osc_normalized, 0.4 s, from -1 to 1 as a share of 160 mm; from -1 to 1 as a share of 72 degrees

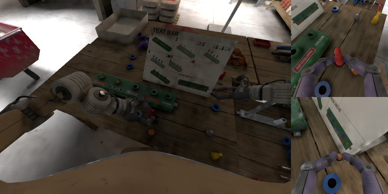R 417 -363 80, 52 46 -72, 67 -75 0, 8, tips 0 -12 146, 0 12 147. L 280 -27 109, 13 -73 -67, -99 -17 0, 16, tips 0 16 146, 0 -17 147. Base. Head 0 57. Camera 90 -2 543, 54 0 -84, 0 -100 0

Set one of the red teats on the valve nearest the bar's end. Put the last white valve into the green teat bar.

[0.002, 0.437, 0.068, 0.001, 0.001, 0.116, 1.00, 0.000, 0.000, 0.000, 0.000, 0.000, 0.000, 0.341, 0.487, 0.026, -0.001, 0.002, 0.125, 0.98, 0.000, 0.000, 0.000, 0.000, 0.000, 0.000, 0.000, 0.000, 0.000, 0.000, 0.000]
